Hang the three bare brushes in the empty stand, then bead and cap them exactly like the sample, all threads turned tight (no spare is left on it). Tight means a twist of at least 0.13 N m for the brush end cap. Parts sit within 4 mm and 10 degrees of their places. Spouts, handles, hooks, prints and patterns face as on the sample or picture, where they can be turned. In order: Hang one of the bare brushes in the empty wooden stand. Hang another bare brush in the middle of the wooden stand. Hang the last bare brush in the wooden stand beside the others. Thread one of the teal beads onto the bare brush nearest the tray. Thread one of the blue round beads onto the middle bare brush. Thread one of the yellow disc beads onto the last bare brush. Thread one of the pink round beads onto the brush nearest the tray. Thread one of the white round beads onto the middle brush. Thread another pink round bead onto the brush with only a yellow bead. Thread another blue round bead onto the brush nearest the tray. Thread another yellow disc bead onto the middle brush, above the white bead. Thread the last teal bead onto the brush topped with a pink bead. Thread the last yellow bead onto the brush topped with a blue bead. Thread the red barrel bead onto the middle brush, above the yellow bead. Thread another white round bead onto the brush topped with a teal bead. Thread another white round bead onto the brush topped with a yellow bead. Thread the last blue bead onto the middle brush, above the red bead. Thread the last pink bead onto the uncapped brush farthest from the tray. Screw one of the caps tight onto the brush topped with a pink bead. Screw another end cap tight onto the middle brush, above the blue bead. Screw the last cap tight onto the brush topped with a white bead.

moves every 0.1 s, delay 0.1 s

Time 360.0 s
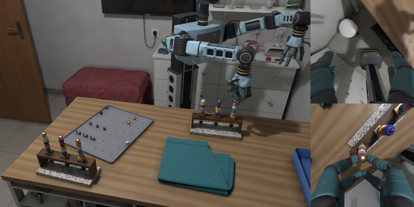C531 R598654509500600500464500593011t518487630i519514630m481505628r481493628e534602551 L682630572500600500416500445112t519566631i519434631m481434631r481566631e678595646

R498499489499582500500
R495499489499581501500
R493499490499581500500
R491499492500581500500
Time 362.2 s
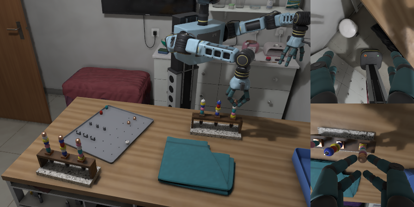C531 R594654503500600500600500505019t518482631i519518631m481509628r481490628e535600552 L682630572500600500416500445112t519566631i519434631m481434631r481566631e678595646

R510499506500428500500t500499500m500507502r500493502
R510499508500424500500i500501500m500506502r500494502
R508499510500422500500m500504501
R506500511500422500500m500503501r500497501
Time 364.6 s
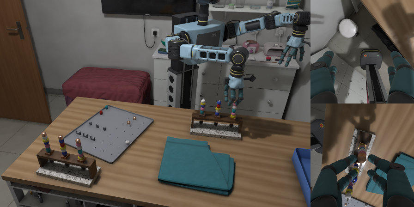C531 R590654506500600500530500405021t518482631i519519631m481519631r481482631e527606550 L682630572500600500416500445112t519566631i519434631m481434631r481566631e678595646

R502499497500464500500
R501500499500480500500
hold
hold
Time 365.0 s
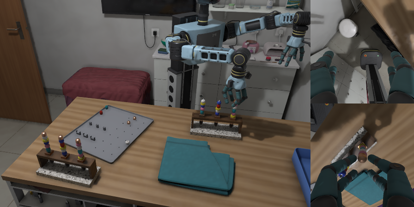C531 R590654505500600500558500419021t518482631i519519631m481519631r481482631e528607550 L682630572500600500416500445112t519566631i519434631m481434631r481566631e678595646

R499499501
hold
Rt500504500i500496500m500495500r500504500
hold
R499499501500501500500t500504500i500496500r500505500
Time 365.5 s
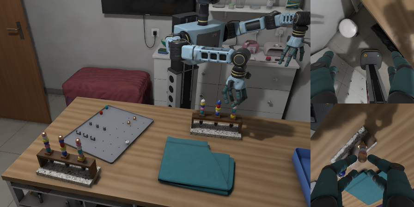C531 R590654505500600500559500419016t518484631i519516631m481516631r481484631e528607550 L682630572500600500416500445112t519566631i519434631m481434631r481566631e678595646

R499499501500502500500t500501500r500502500
R499499502500505500500t500505498i500492497m500493497r500507497
R498500504500517500500t500508497i500486495m500487495r500512495
R497500507499533500500t500510496i500485493m500486494r500514494
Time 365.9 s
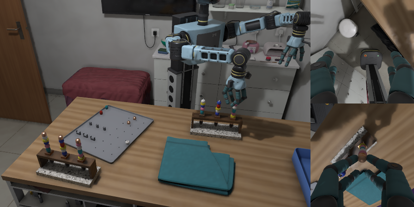C531 R590654505500600501556501417013t518486631i519515631m481511630r481489630e528607550 L682630572500600500416500445112t519566631i519434631m481434631r481566631e678595646

R497499509499551500500t500510496i500484493
R498499512499564500500i500485494e494495501
R499499513500572500500e495495501
R501499513500576500500e498494501
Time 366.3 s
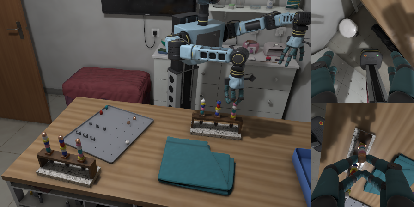C531 R589654507500600500496500400011t518486630i519514630m481506628r481494628e525606550 L682630572500600500416500445112t519566631i519434631m481434631r481566631e678595646

R504499513500578500500
R506499512500578500500
R509499510500578500500
R510499508500578500500
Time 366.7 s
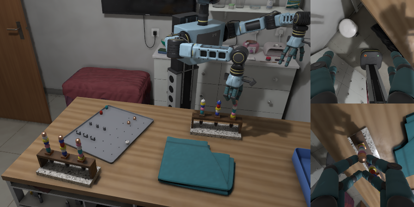C531 R591654511500600500431500428011t518486630i519514631m481506628r481494628e525605550 L682630572500600500416500445112t519566631i519434631m481434631r481566631e678595646

R511499506499579500500
R511499504499579500500e513494501
R512499501499579500500e515494502
R511499498500578500500e517495502
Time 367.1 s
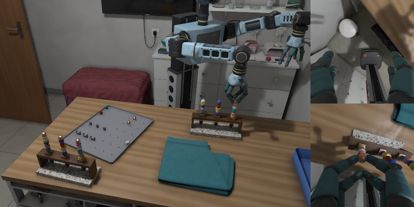C531 R595654512500600500401500515011t518486630i519514631m481506628r481494628e528603551 L682630572500600500416500445112t519566631i519434631m481434631r481566631e678595646

R510499496500578500500e518497502
R509499493500578500500e519498502
R507499492499579500500
R505500490499579500500
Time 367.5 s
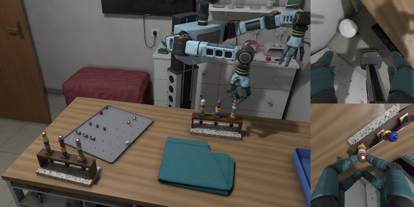C531 R598654510500600501436500577011t518486630i519514631m481506628r481494628e532602551 L682630572500600500416500445112t519566631i519434631m481434631r481566631e678595646

R502499490499578500500
R500499489500578500500
R497499490500578500500
R495499490500578500500
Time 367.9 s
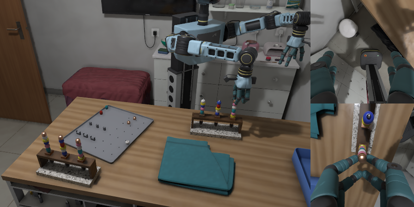C531 R598654506500600500526500597011t518486630i519514631m481506628r481494628e536602552 L682630572500600500416500445112t519566631i519434631m481434631r481566631e678595646

R493499491499578500500
R491499493499578501500
R489499495500579501500e500495502
R488499497500577500500
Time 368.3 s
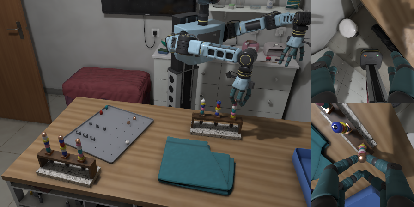C531 R597654503500600500584500554011t518486630i519514631m481506628r481494628e536601552 L682630572500600500416500445112t519566631i519434631m481434631r481566631e678595647

R488499499500568500500
R490499501500555500500
R493499502500537500500
hold
